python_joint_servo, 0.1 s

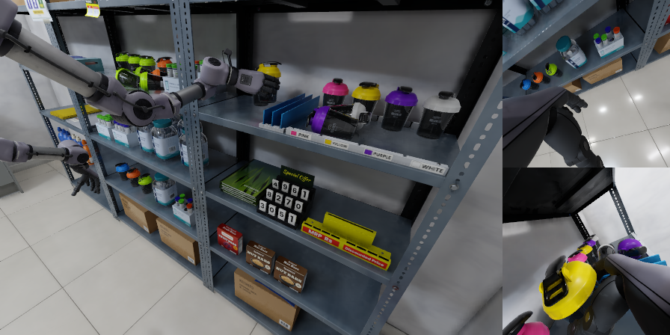R joints 42 7 56 -58 -51 139, 755 -452 1364, 90 -19 -39, -17 -98 7, 74, tips 15 3 124, 25 93 126, 5 91 125, -14 87 122, -36 87 109. L joints 0 -3 63 -11 -56 14, 330 263 858, -50 0 -87, -85 -18 49, 96, tips 15 12 123, 26 -105 124, 5 -106 125, -16 -106 122, -40 -102 103. Torso joints 762. Base. Camera -110 -816 1529, 78 38 -50, 45 -89 3
right.servo_j([0.734, 0.116, 0.971, -1.016, -0.897, 2.423])
right.gripper.move(0.074)
right.move_thumb(0.015, 0.003, 0.124)
right.move_index(0.025, 0.093, 0.126)
right.move_middle(0.005, 0.091, 0.125)
right.move_ring(-0.014, 0.087, 0.122)
right.move_little(-0.036, 0.087, 0.109)
left.servo_j([-0.003, -0.052, 1.097, -0.196, -0.983, 0.246])
left.gripper.move(0.096)
left.move_thumb(0.015, 0.012, 0.123)
left.move_index(0.026, -0.105, 0.124)
left.move_middle(0.005, -0.106, 0.125)
left.move_ring(-0.016, -0.106, 0.122)
left.move_little(-0.040, -0.102, 0.103)
torso.move(0.762)
base.move(0.000, 0.000, 0.000)

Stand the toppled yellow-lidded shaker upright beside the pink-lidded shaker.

right.servo_j([0.742, 0.099, 0.885, -1.090, -0.891, 2.616])
right.gripper.move(0.059)
right.move_thumb(0.016, 0.017, 0.124)
right.move_index(0.025, 0.084, 0.126)
right.move_middle(0.005, 0.088, 0.125)
right.move_ring(-0.014, 0.086, 0.122)
right.move_little(-0.037, 0.087, 0.109)
